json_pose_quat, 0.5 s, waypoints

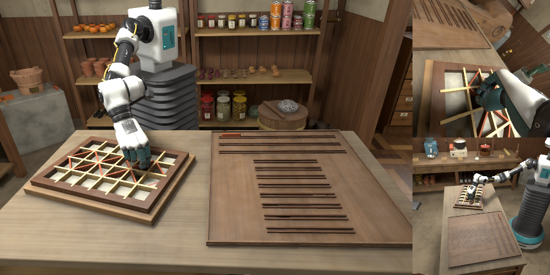R 551 -623 49, 2 4 -100, 94 -33 1, 0, tips 15 39 124, 21 55 125, 5 53 123, -9 38 59, -21 38 54. Base. Camera 1137 -1057 531, -54 68 -50, 79 61 -3
{"arm": {"position": [0.551, -0.623, 0.049], "rotation": [0.011, -0.815, -0.579, -0.019], "gripper": 0.000, "thumb": [0.015, 0.039, 0.124], "index": [0.021, 0.055, 0.125], "middle": [0.005, 0.053, 0.123], "ring": [-0.009, 0.038, 0.059], "little": [-0.021, 0.038, 0.054]}, "base": [0.000, 0.000, 0.000]}

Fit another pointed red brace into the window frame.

{"arm": {"position": [0.551, -0.623, 0.044], "thumb": [0.015, 0.043, 0.121], "index": [0.021, 0.054, 0.124], "middle": [0.005, 0.052, 0.122], "ring": [-0.010, 0.038, 0.059], "little": [-0.020, 0.038, 0.055]}}
